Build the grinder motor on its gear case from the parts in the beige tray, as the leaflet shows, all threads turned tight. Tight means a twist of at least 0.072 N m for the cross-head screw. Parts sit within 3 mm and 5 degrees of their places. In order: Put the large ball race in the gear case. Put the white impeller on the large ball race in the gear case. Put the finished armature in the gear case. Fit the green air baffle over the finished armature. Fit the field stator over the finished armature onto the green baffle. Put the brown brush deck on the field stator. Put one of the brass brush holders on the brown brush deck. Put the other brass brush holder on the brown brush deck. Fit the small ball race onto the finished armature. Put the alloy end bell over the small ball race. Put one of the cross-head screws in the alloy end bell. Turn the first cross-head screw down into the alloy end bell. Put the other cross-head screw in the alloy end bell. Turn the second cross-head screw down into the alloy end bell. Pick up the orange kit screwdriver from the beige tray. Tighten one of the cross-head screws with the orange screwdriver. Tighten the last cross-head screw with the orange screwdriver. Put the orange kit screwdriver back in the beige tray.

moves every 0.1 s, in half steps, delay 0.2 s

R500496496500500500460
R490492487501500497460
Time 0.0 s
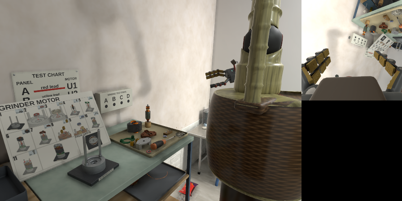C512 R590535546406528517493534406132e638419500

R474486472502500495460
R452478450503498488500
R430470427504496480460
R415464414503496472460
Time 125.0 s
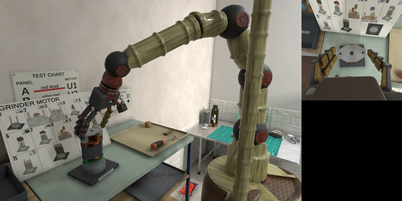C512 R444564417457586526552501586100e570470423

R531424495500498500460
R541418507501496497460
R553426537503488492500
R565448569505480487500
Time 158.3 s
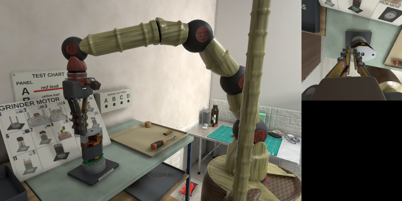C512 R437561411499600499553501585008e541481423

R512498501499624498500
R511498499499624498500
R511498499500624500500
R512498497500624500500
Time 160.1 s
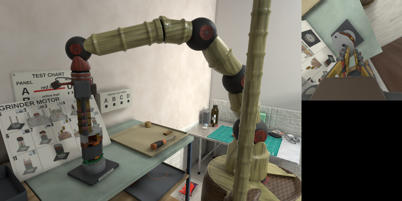C512 R440561410499600500535500406015e544479423

R502496504500430500500
R500496504500396500500
R497496504500384500500
R497496504500382500500
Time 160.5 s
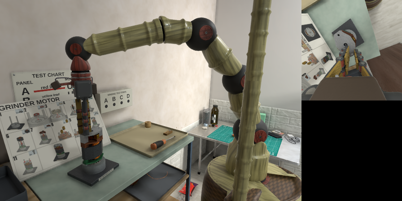C512 R439561411499600500555500416015e543479423

R498496501500382500500
R497496499500382500500
R497496499500382500500
R497498499500382500500
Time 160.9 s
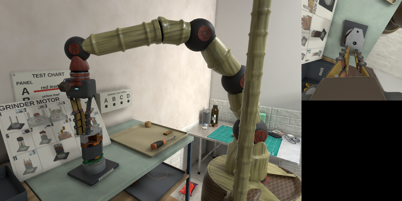C512 R438561411499600499599501485015e542480424

R498498496500382500500
R498498496500408500485
R501498497500452500500
hold
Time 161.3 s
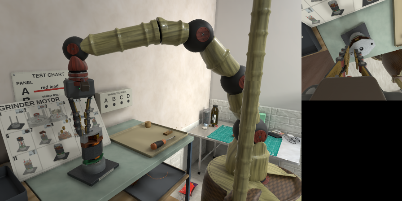C512 R437561411499600499576501565015e541481423

hold
hold
hold
hold
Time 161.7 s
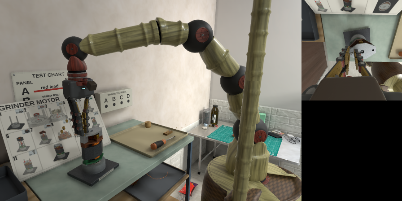C512 R437561411500600500560501580014e541481423

hold
R503498501500526500500
R506498504500570500500
R508498503500604500500
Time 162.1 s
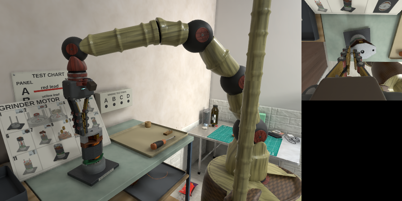C512 R437561411500600499561501579008e541481423

R510498502500616500500
R510498502500618500500
R512498501500618500500
R511498499500618500500
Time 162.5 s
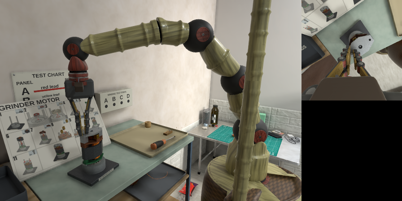C512 R438561411499600499596501527008e542481424

R510498498499618498500
R509498496499618498500
R509496496499618498500
R507496497500594500500
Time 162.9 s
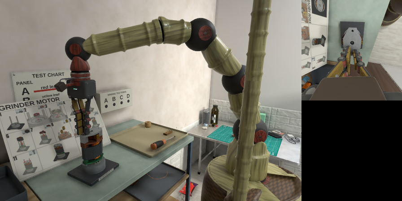C512 R439561411499600499589501455008e543480424

R505496497500548500500
hold
hold
R504496500500500500510
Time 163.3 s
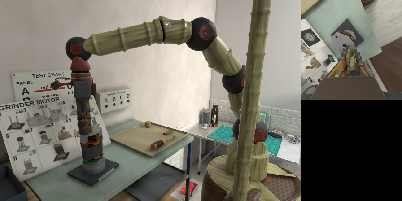C512 R439561410499600499535500406008e544479424

R504496500500500500508
hold
hold
hold
hold
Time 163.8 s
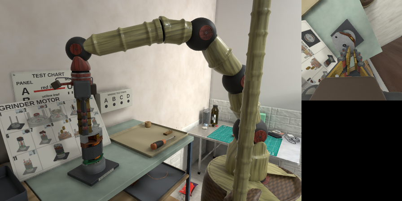C512 R440561410499600499535499406009e544479424

hold
hold
R505476502
R511452510500498500500
R534432535500484500500
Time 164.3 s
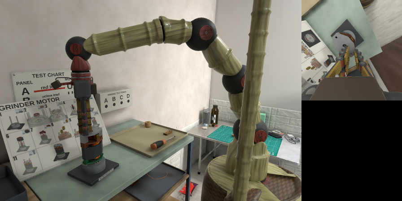C512 R440561410499600499535499406016e543479424

R557434561500466500500
R574460582500450500500
R583494593500440500500
R581524592502434499500
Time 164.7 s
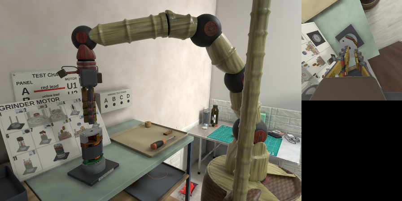C512 R446551417499600499546500411016e551475426

R576532586502434499500
R570534580502434499500
R569530576502434499500
R568530574502434499500
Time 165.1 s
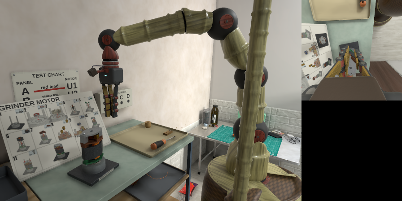C512 R462554436499600499580500440016e566469432

R565528573502434499500
R564528571502434499500
R563528572502434499500
R562528571502432499500
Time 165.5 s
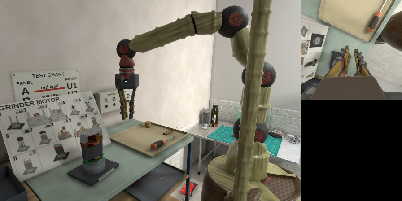C512 R474560450499600499597501478016e576467435

R563528570502432499500
R564528571502434499500
R565528573502434499500
R566530575502434499500
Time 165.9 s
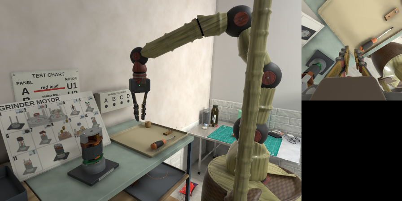C512 R488567467499600499595501532016e583466437

R567532577502434499500
R570534580503434501500
R575536584503434501500
R580538591502436499500
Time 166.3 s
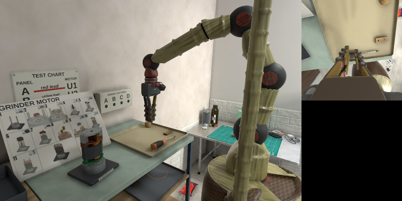C512 R501574482499600499570502572016e587467438

R581540592502440499500
R575546584502450499500
R563552570504462498500
R539550541504480498500
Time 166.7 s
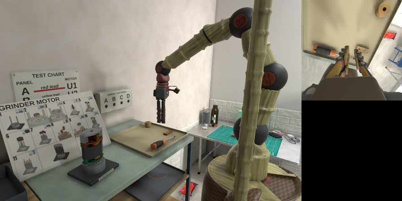C512 R517583501498600499531502595016e589467442

R517542517
R504524503
hold
hold
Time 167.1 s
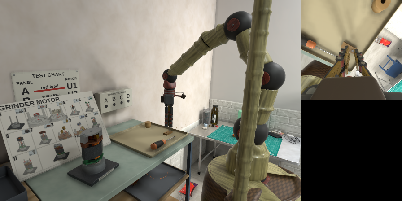C512 R525593511499600499514501599016e586469447

hold
hold
hold
hold
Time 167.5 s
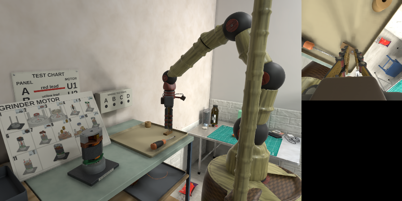C512 R525595511499600500514500599016e586470447

R503510501e497516504
R501522502
R503526501
R501516502
hold
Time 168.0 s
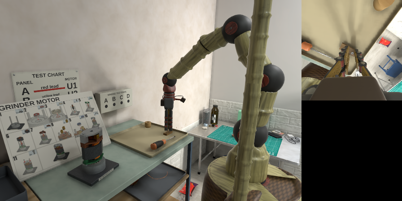C512 R525598511499600500514500599016e585472448

hold
R502500499500500500492
R502500499500500500484
hold
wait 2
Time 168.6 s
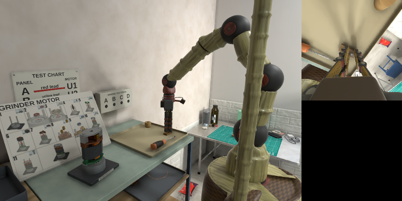C512 R525600511499600500514500599016e584472449

hold
hold
hold
hold
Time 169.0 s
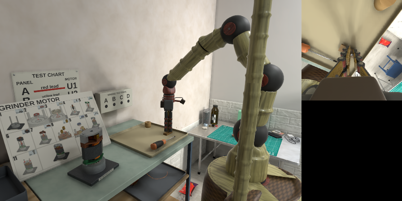C512 R525600511499600500514500599009e584472449

hold
R504488498
R504472498
R503458501
R503454501
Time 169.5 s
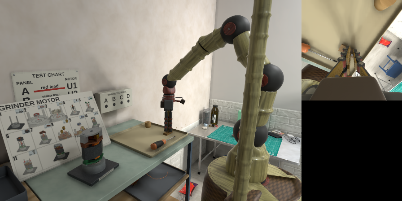C512 R525600511499600500514500599008e585472448

R503466501
R503482501
hold
hold
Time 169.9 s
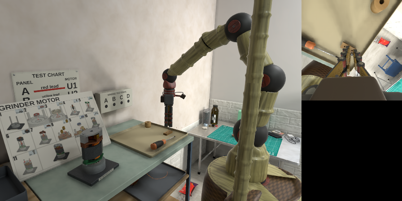C512 R525593511499600500514500599008e587471446

R488488484500494500500
R470478463500486500500
R447466439501474502500
R430460420499462503500
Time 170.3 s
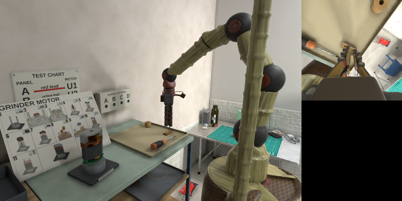C512 R524591510499600500513500599008e587470445

R422454408498452501500
R418452406498444501500
R421454407498438501500
R422454408498436501500
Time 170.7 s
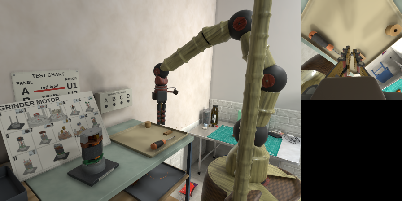C512 R510584495499600501487499599008e588469440

R423454410498434501500
R425454409496434502500
R425456411496432500500
R426456413497432499500
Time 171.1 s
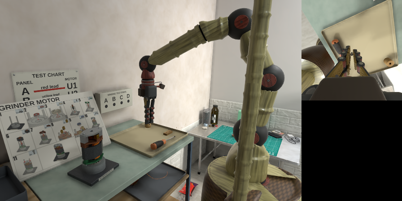C512 R496575478500600502450498587008e584469438

R424456412498434501500
R422456408498434501500
R421454407498434501500
R420454405498436501500
